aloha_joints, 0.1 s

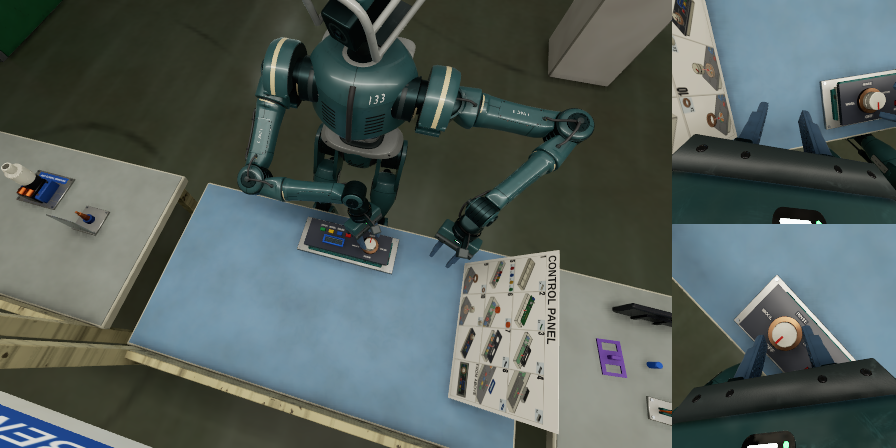R joints 61 6 -85 105 -132 81 36, 355 126 921, 21 33 -92, 86 -52 1, 50. L joints 59 93 -74 128 -103 56 18, 373 346 970, 34 -16 -93, -36 -93 3, 44. Torso joints 451. Base. Camera 717 140 1873, -37 -13 -92, -27 96 -2
[1.028, 1.618, -1.284, 2.242, -1.800, 0.977, 0.312, 0.40, 1.059, 0.098, -1.478, 1.826, -2.303, 1.412, 0.633, 0.46, 0.451, 0.000, 0.000, 0.000]

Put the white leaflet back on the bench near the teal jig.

[1.069, 1.711, -1.228, 2.161, -1.598, 0.990, 0.165, 0.40, 1.085, 0.090, -1.453, 1.843, -2.272, 1.447, 0.640, 0.46, 0.451, 0.000, 0.000, 0.000]
